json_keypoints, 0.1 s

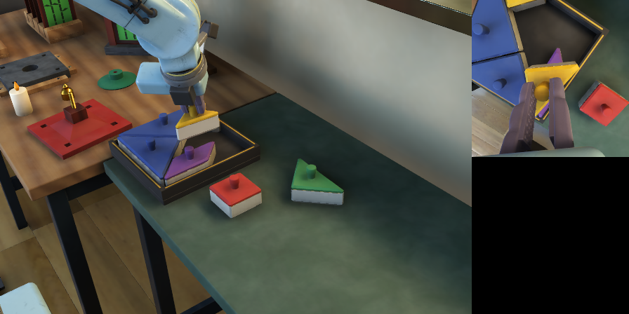R 514 251 136, 29 30 -91, 71 -70 -1, 14. Camera 135 -497 600, 42 71 -56, 83 -55 -8
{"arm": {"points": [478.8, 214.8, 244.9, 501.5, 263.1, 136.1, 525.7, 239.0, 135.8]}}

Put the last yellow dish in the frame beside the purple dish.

{"arm": {"points": [483.9, 239.9, 229.9, 506.5, 286.1, 121.0, 522.2, 273.7, 120.9]}}
